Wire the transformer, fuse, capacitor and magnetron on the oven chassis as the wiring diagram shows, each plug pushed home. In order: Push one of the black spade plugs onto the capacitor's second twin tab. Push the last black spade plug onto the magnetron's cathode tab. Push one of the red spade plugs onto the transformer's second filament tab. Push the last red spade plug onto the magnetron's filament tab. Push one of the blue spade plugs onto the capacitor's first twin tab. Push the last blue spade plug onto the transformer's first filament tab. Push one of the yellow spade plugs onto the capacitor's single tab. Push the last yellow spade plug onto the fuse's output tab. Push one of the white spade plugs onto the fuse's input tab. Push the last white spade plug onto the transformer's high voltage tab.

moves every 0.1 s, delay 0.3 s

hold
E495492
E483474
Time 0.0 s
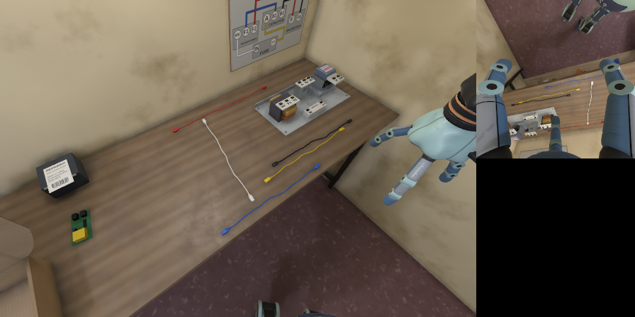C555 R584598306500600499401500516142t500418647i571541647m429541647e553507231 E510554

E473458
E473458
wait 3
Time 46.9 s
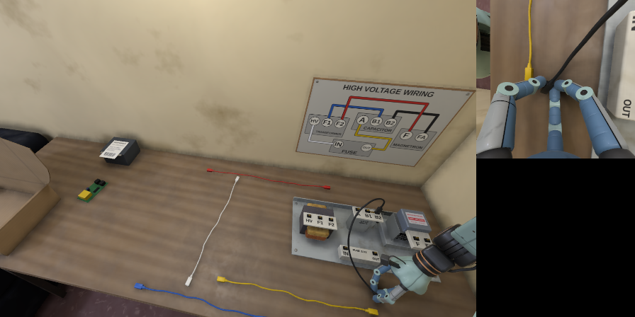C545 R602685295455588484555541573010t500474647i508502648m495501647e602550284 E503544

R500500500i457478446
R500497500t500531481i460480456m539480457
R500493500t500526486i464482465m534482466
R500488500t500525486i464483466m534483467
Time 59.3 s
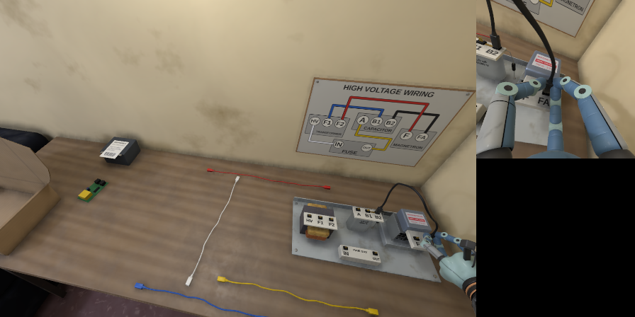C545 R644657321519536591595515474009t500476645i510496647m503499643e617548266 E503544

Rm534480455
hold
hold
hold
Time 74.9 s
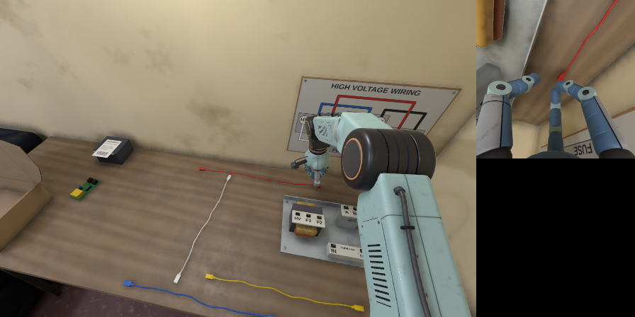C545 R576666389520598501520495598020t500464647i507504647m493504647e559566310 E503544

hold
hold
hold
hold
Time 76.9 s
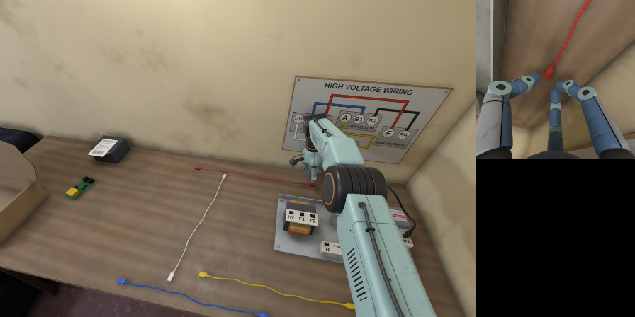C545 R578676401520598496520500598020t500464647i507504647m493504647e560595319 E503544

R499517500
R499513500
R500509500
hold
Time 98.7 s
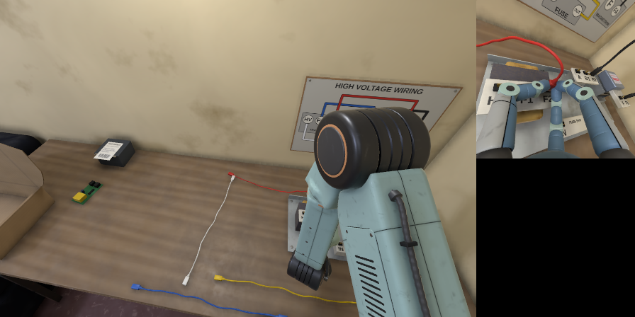C545 R574661342554538575582497443004t500482642i507503647m499503646e542551302 E503544

hold
Rt500517491i463482467m527482474
Rt500484500i498502499m493504505
Rt500479499m489506507
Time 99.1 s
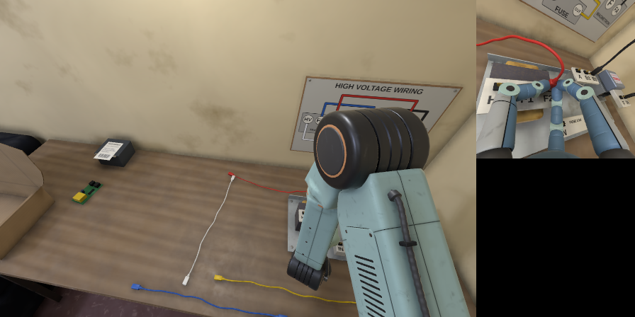C545 R574661342554538575582497443004t500482642i509502647m500503645e542551302 E503544

Rt500478498m485509508
Rt500488500m477509509
Rt500492504m475508508
Rt500497507m478505506
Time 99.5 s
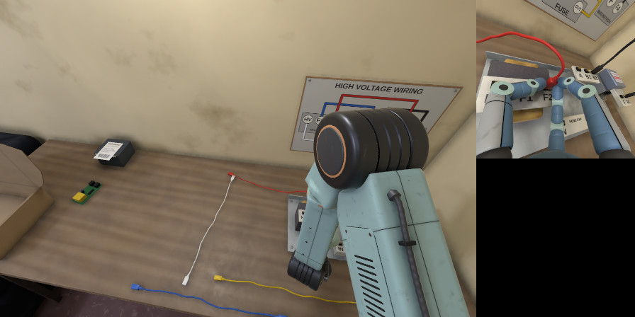C545 R574662342554539574582496443017t500470641i514503649m503503646e542551302 E503544

Rm481501503
Rt500496504m482498501
Rm481497501
Rm476498505
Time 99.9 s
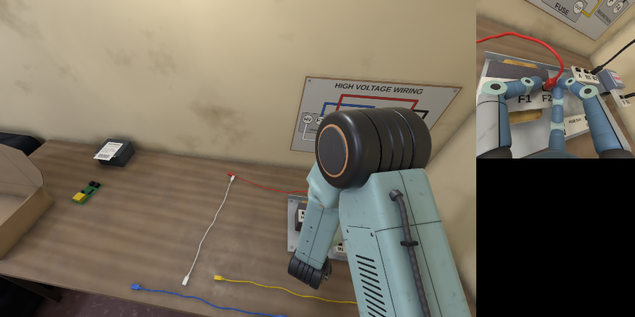C545 R575662342554539575582496443018t500469643i513505649m500505648e542551302 E503544

Rm470500509
Rm470499509
R500508502m471498509
R499506499m471497508
R497504495500502500500m471497508
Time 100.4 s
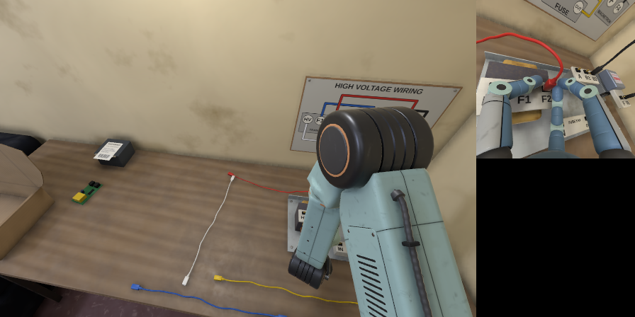C545 R575662342554539574582495443017t500468645i513505649m501503644e542550302 E503544

R494500492500505500500m471498508
R491495489501507500500t500499501m472501508
R489491489501510500500m476505507
R489489489500512500500m488510506
R489489488500511500500m504513502
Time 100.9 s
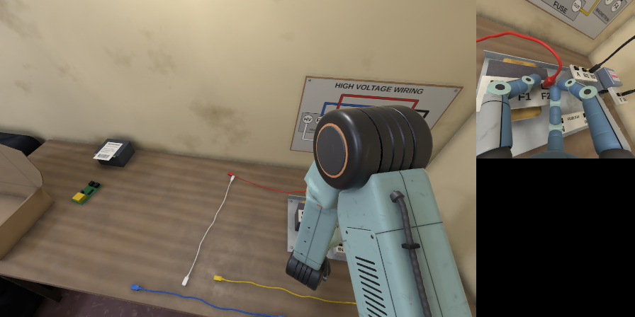C545 R573660339557540572579495439020t500465646i508505647m491500648e538548299 E503544

R489490489500509500500m510510500
R491490491500506500500
R493492493500503500500
R497496496
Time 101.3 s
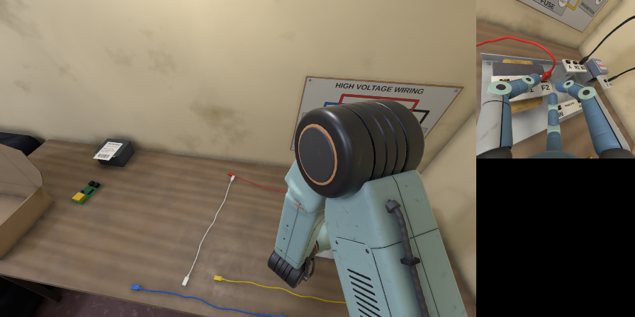C545 R569656333568539562569495428028t500465646i507504647m482512654e531544293 E503544

R499499498500501500500
hold
hold
hold
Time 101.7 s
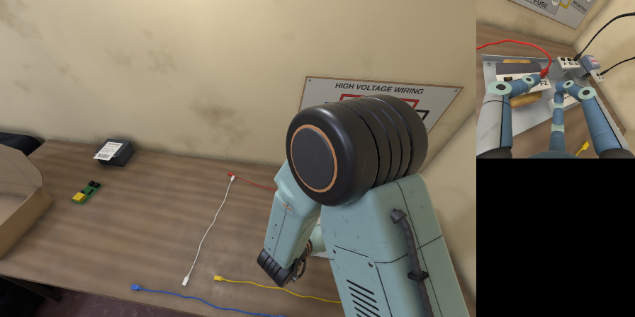C545 R567653331570539559566496425026t500464646i507504647m487514653e529541290 E503544

B500502500
B501507500
B502512500
B502517500
B503521500
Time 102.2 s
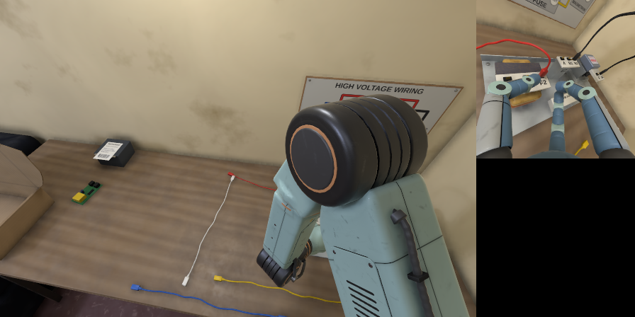C545 R566653331571539559565496425026t500464646i507504647m487514653e528541291 E503544

B503524500
B503527500
B504531500
B505533499
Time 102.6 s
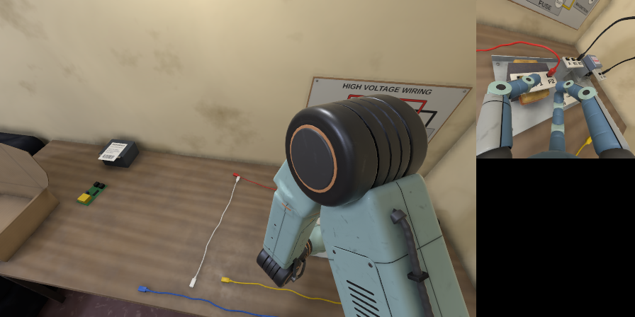C545 R567653331571539559565496425026t500464646i507504647m487514653e527541291 E503544

B505535499
B505536500
B504536500
B504537500
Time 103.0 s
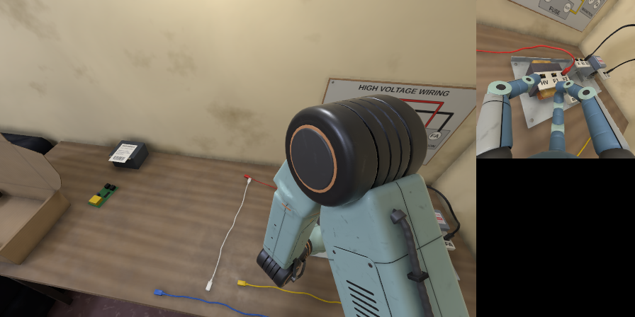C545 R567653331571539559565496425026t500464646i507504647m487514653e527541291 E503544

B505536500
B505535500
B504533500
B504530500
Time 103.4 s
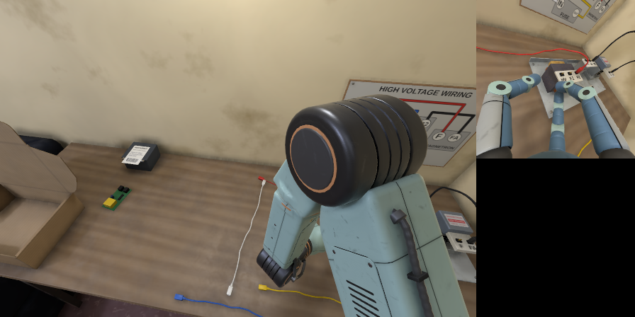C545 R567653331571539559565496425026t500464646i507504647m487514653e527541291 E503544

B504527500
B503524499
B502520499
B502515500
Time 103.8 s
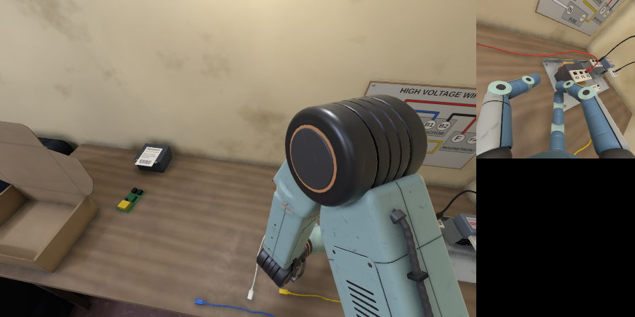C545 R567653331571539559565495425026t500464646i507504647m487514653e529541291 E503544

B502510500
B501506500
hold
hold
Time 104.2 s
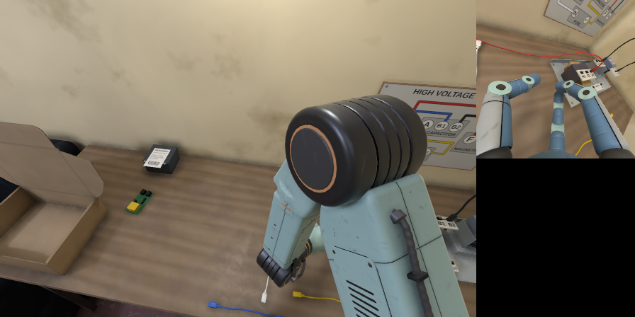C545 R567653331571539559565495425026t500464646i507504647m487514653e529541291 E503544

hold
hold
hold
hold
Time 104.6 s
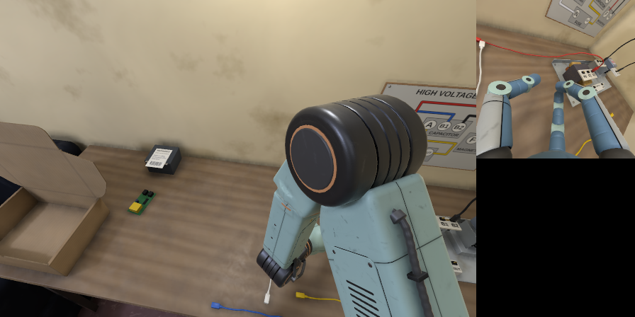C545 R567653331571539559565496425026t500464646i507504647m487514653e529541291 E503544

hold
E499500
E485500
E458501
E424502
